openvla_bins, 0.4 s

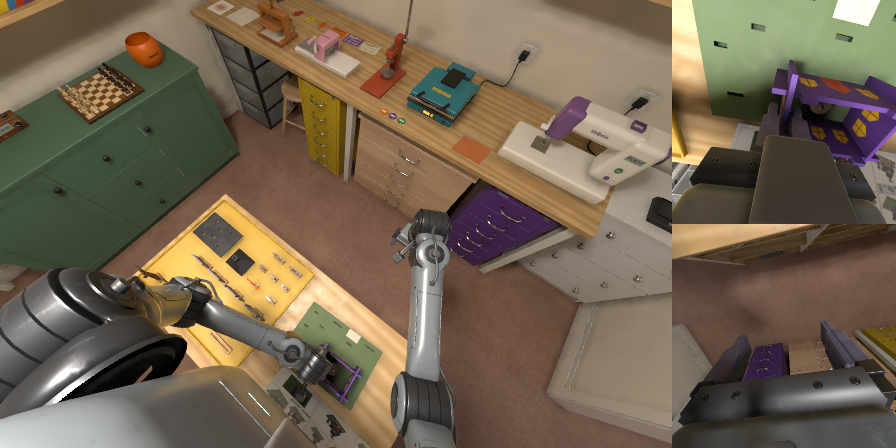R 223 87 775, 0 41 91, -78 -57 26, 94. L -64 463 850, 0 41 91, 82 52 -23, 18. Base. Head 39 66. Camera 1054, 0 -41 -91

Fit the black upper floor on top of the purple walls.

128 128 128 128 128 128 255 128 120 112 128 128 128 48 128 128 128 128 128
